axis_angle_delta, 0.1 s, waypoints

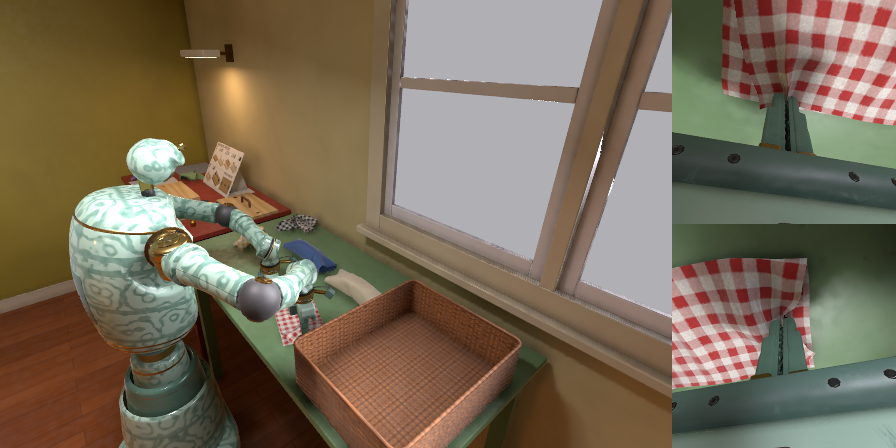R 383 -374 24, -1 -1 -100, -30 -95 1, 2. L 386 -164 19, 1 1 -100, -38 -92 -1, 2. Base. Camera -78 -1149 819, 55 72 -43, 80 -61 0

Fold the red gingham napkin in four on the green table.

right position: 0.0 0.0 0.0; rotation: 0.07 -0.40 -0.91 0.5; gripper: 1.2
left position: 0.2 0.4 0.0; gripper: 1.2
base: 0.0 0.0 0.0
